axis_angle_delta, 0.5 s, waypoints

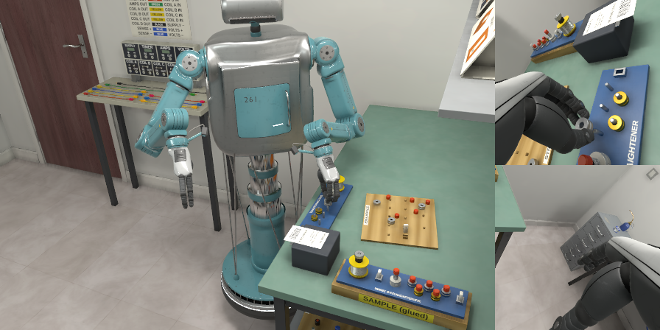R 492 -283 1021, 0 0 -100, 100 0 0, 96, tips 15 -12 123, 21 106 124, 4 106 125. L 414 164 889, 0 0 -100, -97 -25 0, 15, tips 16 -32 124, 24 -61 126, 7 -63 125. Base. Camera 1696 -190 1778, -87 6 -49, 12 99 -7

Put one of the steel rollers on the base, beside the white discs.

right position: 0.0 0.0 0.0
left position: 0.0 -0.2 -1.6; rotation: -0.44 0.41 -0.80 0.2; gripper: 0.0; thumb: 0.1 -1.0 -0.3; index: -0.1 0.6 -0.2; middle: 0.0 0.4 -0.2
base: 0.0 0.0 0.0
